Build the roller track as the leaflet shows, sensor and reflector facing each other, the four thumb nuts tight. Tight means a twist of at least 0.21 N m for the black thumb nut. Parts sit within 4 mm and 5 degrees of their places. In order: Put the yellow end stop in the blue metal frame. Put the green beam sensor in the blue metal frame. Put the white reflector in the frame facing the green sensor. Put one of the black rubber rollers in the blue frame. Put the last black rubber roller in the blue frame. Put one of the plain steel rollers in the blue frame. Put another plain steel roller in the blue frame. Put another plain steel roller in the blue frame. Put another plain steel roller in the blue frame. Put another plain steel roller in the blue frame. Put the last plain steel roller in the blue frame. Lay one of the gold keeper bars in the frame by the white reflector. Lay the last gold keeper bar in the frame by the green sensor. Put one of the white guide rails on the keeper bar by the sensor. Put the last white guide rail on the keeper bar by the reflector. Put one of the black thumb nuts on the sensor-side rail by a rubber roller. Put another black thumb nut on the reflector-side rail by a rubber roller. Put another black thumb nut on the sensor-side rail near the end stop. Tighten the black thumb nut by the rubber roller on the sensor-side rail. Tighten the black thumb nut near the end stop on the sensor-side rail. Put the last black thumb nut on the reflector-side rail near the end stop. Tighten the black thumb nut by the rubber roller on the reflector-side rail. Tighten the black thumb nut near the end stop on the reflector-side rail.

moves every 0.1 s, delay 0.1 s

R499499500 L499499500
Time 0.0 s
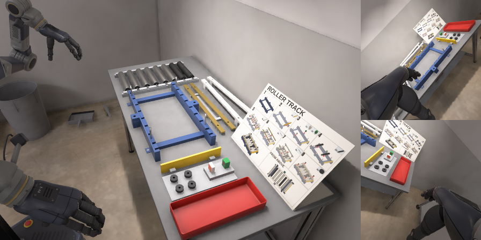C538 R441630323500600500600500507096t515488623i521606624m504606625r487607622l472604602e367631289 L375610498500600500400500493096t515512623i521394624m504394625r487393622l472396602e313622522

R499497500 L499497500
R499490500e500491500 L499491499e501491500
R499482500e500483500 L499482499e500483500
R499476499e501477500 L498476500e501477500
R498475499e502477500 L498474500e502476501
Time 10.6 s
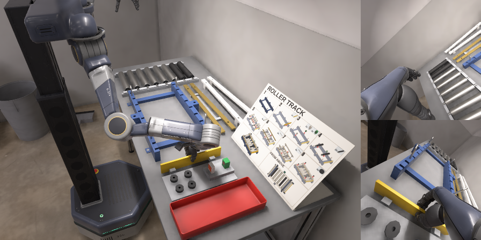C538 R510690429500600500463500593003t515538624i524556625m506557624r490541564l479539558e449634409 L423591622500600500407500463096t515512623i521394624m504394625r487393622l472396602e356603626

R499498500r500500497l501501497
R499488500r500500497e500495495
R498477503r500500497l500500498
R494472514r500500497l500500498
R491473526
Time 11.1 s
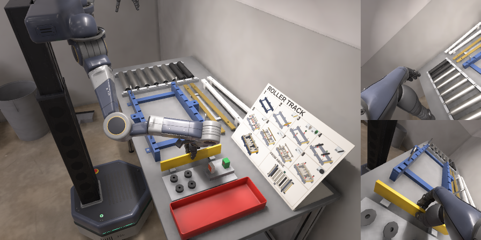C538 R510686429500600500463500593003t515539624i524556626m505557625r491540560l479540554e448633408 L423591622500600500407500463096t515512623i521394624m504394625r487393622l472396602e356603626

R490476531r499501498l500501498e495502500
R490480530e496497495
R490485527e497498496
R491489523m500491495r500501499l500501499e499502501
R494498517e499504504
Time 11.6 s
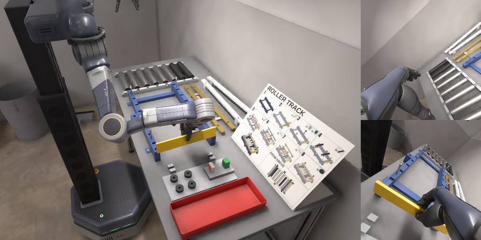C538 R504673446500600499463501593003t515539624i524556626m505557625r490541557l479541552e445634407 L423591622500600500407500463096t515512623i521394624m504394625r487393622l472396602e356603626

R496506511
R497505506r500501499
hold
hold
hold
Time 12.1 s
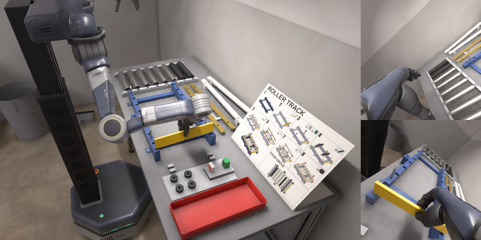C538 R503675450500600500463500593002t515539624i524556626m506557625r490543556l478542551e444635408 L423591622500600500407500463096t515512623i521394624m504394625r487393622l472396602e356603626

hold
hold
R499499499
Rt503521491i498488495
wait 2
R499500499501500501500
R499500498502501502500
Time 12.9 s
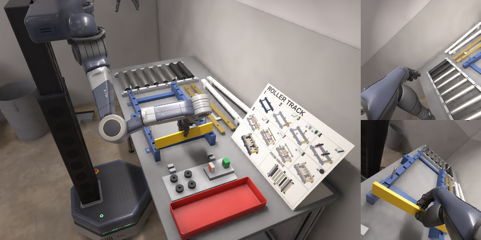C538 R503675450500600500463500593002t515539624i525555625m506557625r490543556l478542551e444635408 L423591622500600500407500463096t515512623i521394624m504394625r487393622l472396602e356603626

R500501498502501502500
R500503498502501501500
R499504499
R499504500500501500500
R499504500
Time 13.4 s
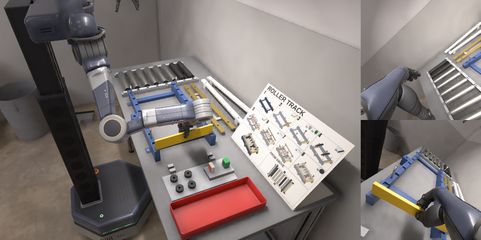C538 R503676449497600503465496594002t515539624i525555625m506557625r490543556l478542551e444636409 L423591622500600500407500463096t515512623i521394624m504394625r487393622l472396602e356603626

R499505499t504521492
R499507499
R500499499
hold
hold
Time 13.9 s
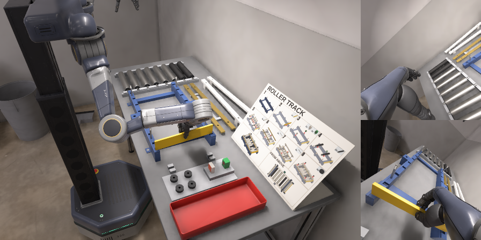C538 R503676449497600503465497594002t515538624i525555625m506557624r490543556l478542551e444636409 L423591622500600500407500463096t515512623i521394624m504394625r487393622l472396602e356603626

R498500500
hold
hold
R500500499
R501499498
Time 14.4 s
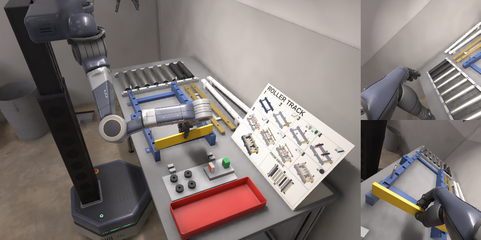C538 R503676449497600503465497594002t515538624i525555625m506557624r490543556l478542551e444636409 L423591622500600500407500463096t515512623i521394624m504394625r487393622l472396602e356603626

hold
R501500500
R500500502
R499500502
R498500501
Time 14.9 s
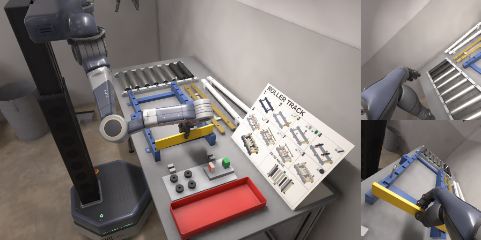C538 R504676449497600503465497594002t515538624i525555625m506557624r490543556l478542551e445636409 L423591622500600500407500463096t515512623i521394624m504394625r487393622l472396602e356603626

R497500500
hold
R497501498
Rt505522491i496489495
R499501497
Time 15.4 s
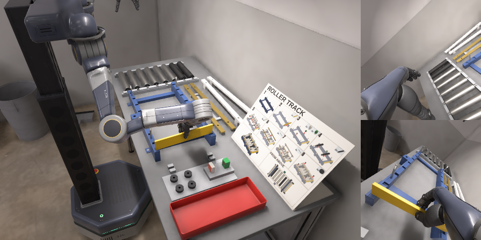C538 R503676449497600503465497594002t515538624i524555625m506557624r490543556l478542551e444636409 L423591622500600500407500463096t515512623i521394624m504394625r487393622l472396602e356603626

hold
R501501498
R501501500
hold
hold
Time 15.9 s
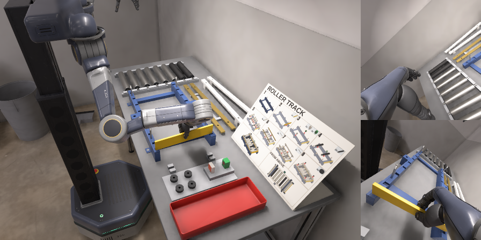C538 R503677449497600503465496594002t515539624i523555625m506557624r490543556l478542551e444636409 L423591622500600500407500463096t515512623i521394624m504394625r487393622l472396602e356603626

R500501500
hold
hold
R500502500
R500504500
R500506500
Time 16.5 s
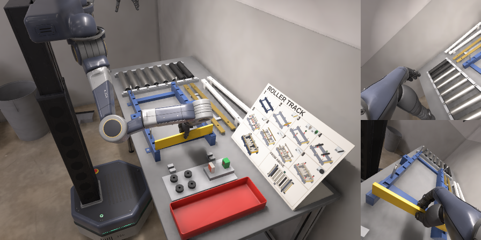C538 R503677449497600503465497594002t515539624i523555625m506557624r490543556l478542551e444636409 L423591622500600500407500463096t515512623i521394624m504394625r487393622l472396602e356603626

R500508499
R500500499
hold
hold
hold
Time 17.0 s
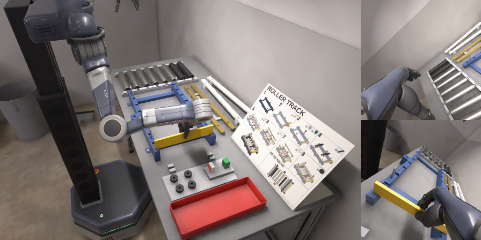C538 R503677449497600502465497594002t515539624i523556625m506557624r490543556l478542551e444636409 L423591622500600500407500463096t515512623i521394624m504394625r487393622l472396602e356603626

hold
hold
hold
R500500499
R500501498
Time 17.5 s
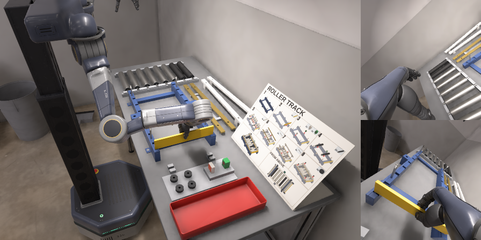C538 R503677449497600503465497594002t515539624i523556625m506557624r490543556l478542551e444636409 L423591622500600500407500463096t515512623i521394624m504394625r487393622l472396602e356603626

R500501499
R500500500
R500500502
R499500503
R497500502
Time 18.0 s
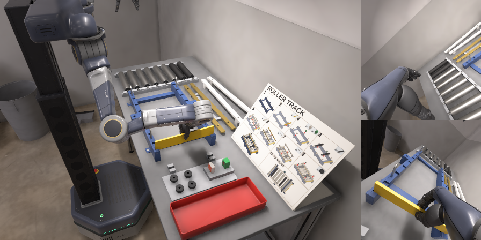C538 R504678449497600503465497594002t515539624i523556625m506557624r490543556l478542551e445636409 L423591622500600500407500463096t515512623i521394624m504394625r487393622l472396602e356603626

R496499501t504521492i499488496
R496499500
R497500498
R498500497
R499500496
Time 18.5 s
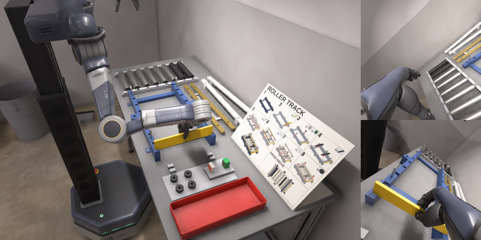C538 R503678449497600503465497594003t515539624i524556626m506557624r490543556l478542551e443637410 L423591622500600500407500463096t515512623i521394624m504394625r487393622l472396602e356603626

R500499497
R501499498
R500500499
R499500501
hold
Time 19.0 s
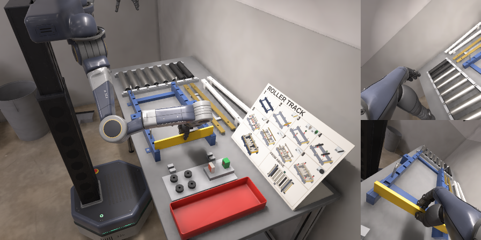C538 R503678449497600503465496594003t516539624i524556626m506557624r490543556l478542551e444637410 L423591622500600500407500463096t515512623i521394624m504394625r487393622l472396602e356603626

hold
R499499500
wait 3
R499500500
R499501500
R499503500
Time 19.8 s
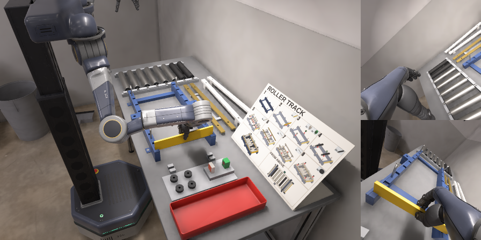C538 R503678449497600503465497594003t516539624i524556626m506557624r490543556l478542551e444637410 L423591622500600500407500463096t515512623i521394624m504394625r487393622l472396602e356603626

R499503499
R499502499
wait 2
Rt502516494i497491496m500494497
Rt501505498i499497499m500498499
R499500500t500499500i500501500m500501500
Rt500498500i501502500m500502500
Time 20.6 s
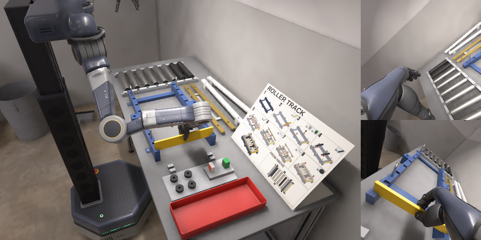C538 R503679449497600503465497594004t515538624i524557626m506557625r490543556l478542551e444637410 L423591622500600500407500463096t515512623i521394624m504394625r487393622l472396602e356603626

Rt500497500i500503500m500503500
Rt500496500i500504500m500504500
Rt500488500i500511500m500512501r500500503l501498502
Rt500483500i500516500m500516501r500499504l501497503
R499498499t500487500m500511501r500498507l500498505
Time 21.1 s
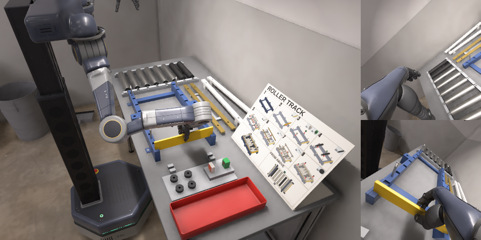C538 R503679449497600503465497594023t515529625i524566626m506567625r490542558l479540552e444637410 L423591622500600500407500463096t515512623i521394624m504394625r487393622l472396602e356603626

R500486499m500505500r500500504
R501474498500501500500r500500503l500500502e505487490
R506475494500507500500r500500502l501500502e504482486
R512484490500514500500e500488489
R515493488500518500500r500500502l500500502e498496495
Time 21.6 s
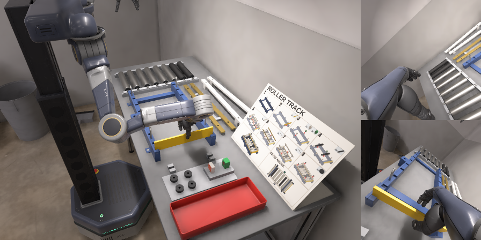C538 R504671448497600502469497595042t515519625i524576626m506576626r490541564l479539557e445633406 L423591622500600500407500463096t515512623i521394624m504394625r487393622l472396602e356603626

R516499487500518500500l500500502
R516501487500518500500r500499501
R516501487500519500500r500499501
R516500488499519500500
R516500488499518499500
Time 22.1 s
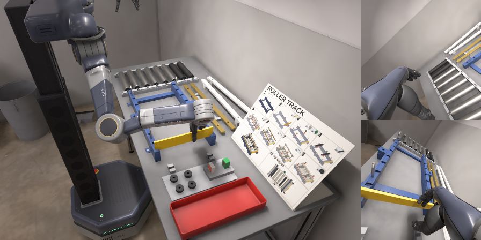C538 R513670442497600503503497600042t515518625i524576626m506576625r490540566l479539559e443632405 L423591622500600500407500463096t515512623i521394624m504394625r487393622l472396602e356603626

R516500488499518499500
R516500487499519500500
R516501487499519500500
R516501488499518499500
R516500488500518499500
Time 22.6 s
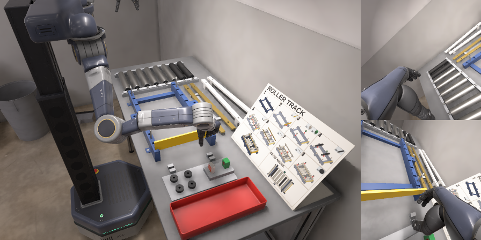C538 R524670435498600502541499591042t515518625i524576626m506576625r490540566l479539560e442634406 L423591622500600500407500463096t515512623i521394624m504394625r487393622l472396602e356603626

R515500488500518499500
R515500488499518500500
R516500488499519500500
R516501488499519500500
R516501488499518499500
